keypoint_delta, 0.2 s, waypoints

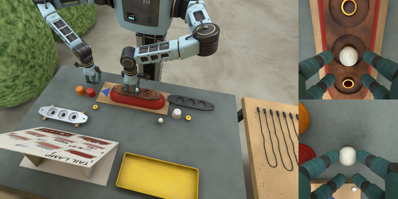R -321 713 582, 0 100 0, 21 0 98, 20, tips 18 -18 132, 19 17 131, -19 12 130, -19 -11 130. L -79 652 477, 0 100 0, -21 0 -98, 38, tips 19 27 132, 19 -28 132, -19 -27 131, -19 27 131. Base. Camera 1570, 1 85 53, 100 -1 0

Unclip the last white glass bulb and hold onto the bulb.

R500501500504501515497501485t500504499i500494498m500500500r500500500 L500500500502500507498500492t500493500i500507500m500506500r500494500 B500500500
